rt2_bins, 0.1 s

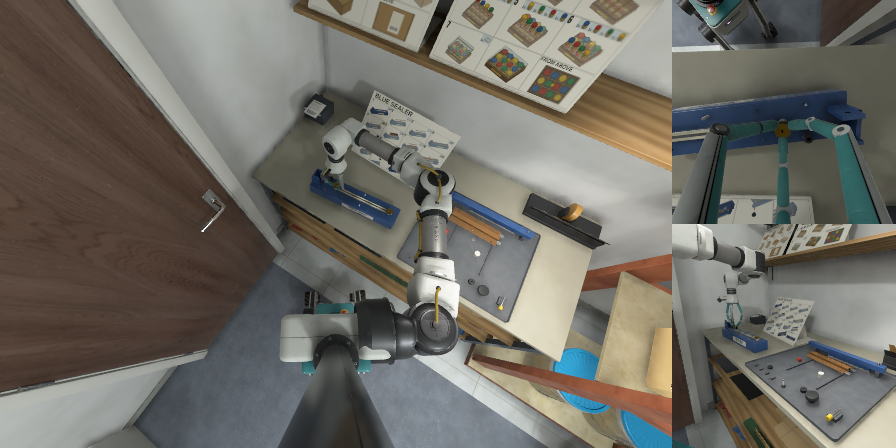R 622 -18 100, 1 1 -100, 92 40 1, 18, tips 0 -16 199, 12 6 198, -15 7 198. Base. Camera 47 -7 1102, 36 -1 -93, -3 -100 0

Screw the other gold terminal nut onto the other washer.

0 128 128 128 128 129 133 251 128 128 128 128 128 128 128 128 128 128 128 128
